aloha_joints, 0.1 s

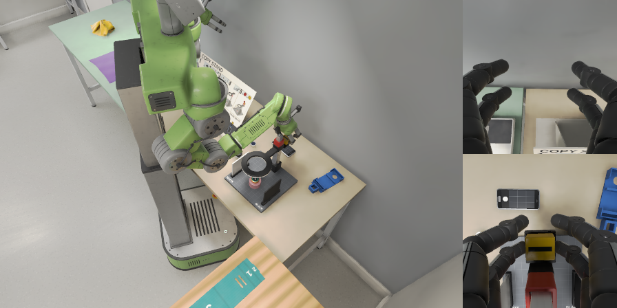R joints -15 -52 93 77 44 -118 119, 446 -77 203, 33 17 -93, 46 -89 0, 24, tips 18 -20 146, 18 20 147, -18 23 147, -18 -23 147. L joints 82 -23 82 87 97 -143 116, 287 572 385, 66 31 -69, 42 -91 0, 71, tips 18 43 147, 18 -43 146, -18 -44 147, -18 43 146. Torso joints 710. Base. Camera -17 -868 1203, 16 60 -79, 97 -26 0
[1.436, -0.395, 1.430, 1.511, 1.686, -2.491, 2.019, 0.56, 0.018, 0.043, 0.147, 0.018, -0.043, 0.146, -0.018, -0.044, 0.147, -0.018, 0.043, 0.146, -0.269, -0.906, 1.618, 1.336, 0.770, -2.063, 2.083, 0.19, 0.018, -0.020, 0.146, 0.018, 0.020, 0.147, -0.018, 0.023, 0.147, -0.018, -0.023, 0.147, 0.710, 0.000, 0.000, 0.000]

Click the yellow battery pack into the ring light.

[1.436, -0.395, 1.429, 1.512, 1.684, -2.490, 2.018, 0.57, 0.018, 0.044, 0.147, 0.018, -0.044, 0.146, -0.018, -0.044, 0.147, -0.018, 0.044, 0.146, -0.269, -0.906, 1.624, 1.335, 0.774, -2.069, 2.087, 0.19, 0.018, -0.020, 0.147, 0.018, 0.021, 0.147, -0.018, -0.013, 0.130, -0.018, 0.013, 0.131, 0.710, 0.000, 0.000, 0.000]
